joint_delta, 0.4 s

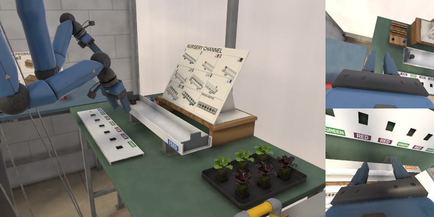R joints -43 5 104 3 -84 -4, 412 117 972, 26 32 -91, -74 67 3, 66. L joints 75 -1 139 31 -108 148, 279 537 1151, 59 27 -76, 42 -91 0, 26. Torso joints 806. Base. Camera 502 -929 1321, 8 94 -33, 100 -9 -2

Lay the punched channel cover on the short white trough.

R499507453633550216500 B500500500
